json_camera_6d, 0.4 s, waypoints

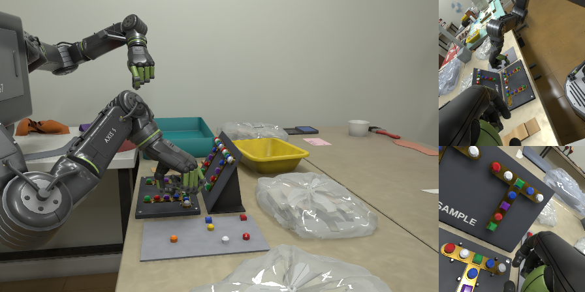R -86 114 811, 0 97 24, 100 1 -5, 11, tips 18 29 106, 17 65 108, 7 43 74, -10 40 66, -21 39 60. L -258 -173 1150, 0 97 24, -32 -23 92, 17, tips 17 -25 106, 17 -70 108, 6 -44 74, -10 -40 66, -21 -39 59. Base. Camera 1098, 0 -97 -23
{"right": {"position": [-0.086, 0.114, 0.811], "rotation": [0.055, -0.238, 0.970, 0.999, 0.013, -0.053], "gripper": 0.011, "thumb": [0.018, 0.029, 0.106], "index": [0.017, 0.065, 0.108], "middle": [0.007, 0.043, 0.074], "ring": [-0.010, 0.040, 0.066], "little": [-0.021, 0.039, 0.060]}, "left": {"position": [-0.258, -0.173, 1.150], "rotation": [-0.949, 0.075, -0.306, -0.315, -0.225, 0.922], "gripper": 0.017, "thumb": [0.017, -0.025, 0.106], "index": [0.017, -0.070, 0.108], "middle": [0.006, -0.044, 0.074], "ring": [-0.010, -0.040, 0.066], "little": [-0.021, -0.039, 0.059]}, "base": [0.000, 0.000, 0.000]}

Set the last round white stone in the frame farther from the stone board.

{"right": {"position": [-0.006, 0.155, 0.691], "rotation": [0.161, -0.231, 0.960, 0.987, 0.046, -0.154], "gripper": 0.011, "thumb": [0.018, 0.029, 0.106], "index": [0.017, 0.066, 0.108], "middle": [0.007, 0.043, 0.074], "ring": [-0.010, 0.040, 0.066], "little": [-0.021, 0.039, 0.059]}, "left": {"position": [-0.258, -0.173, 1.150], "rotation": [-0.949, 0.076, -0.306, -0.315, -0.226, 0.922], "gripper": 0.017, "thumb": [0.017, -0.025, 0.106], "index": [0.017, -0.070, 0.108], "middle": [0.006, -0.043, 0.074], "ring": [-0.010, -0.040, 0.066], "little": [-0.021, -0.039, 0.059]}, "base": [0.000, 0.000, 0.000]}
